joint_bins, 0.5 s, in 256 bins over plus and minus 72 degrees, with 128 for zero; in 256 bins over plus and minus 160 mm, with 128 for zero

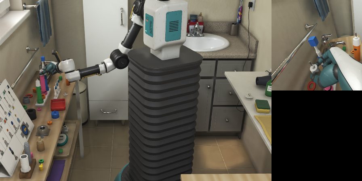R joints 18 9 66 -58 -61 155, 560 -453 164, 79 -35 -50, -41 -91 0, 9, tips 15 30 124, 15 63 125, 7 45 63, -10 43 56, -22 42 51. Torso joints 426. Base. Camera 944 1603 1040, -40 -80 -44, -90 44 0

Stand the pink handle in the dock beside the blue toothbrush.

128 128 123 126 130 132 0 128 128 128 128 128 128 128 128 128 128 128 128 128 128 128 128 128 128 128
